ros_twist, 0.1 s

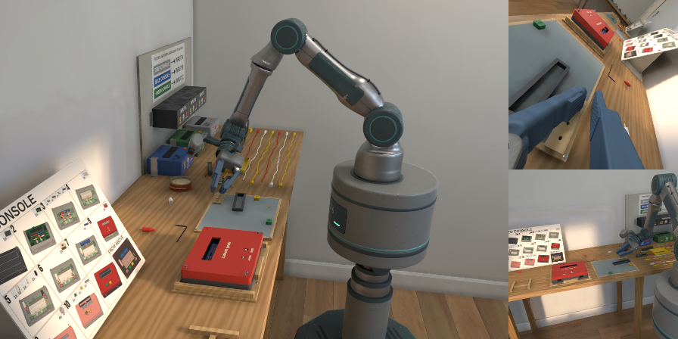R 565 -22 47, 35 80 -49, 91 -17 39, 13. Base. Camera 791 1436 660, -22 -91 -35, -98 22 4

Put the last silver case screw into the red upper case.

twist: {linear: {x: 0.003, y: 0.001, z: -0.003}, angular: {x: 0.31, y: 0.20, z: -0.62}}
gripper: {position: 0.013}
cmd_vel: {linear: {x: 0.000, y: 0.000}, angular: {z: 0.00}}
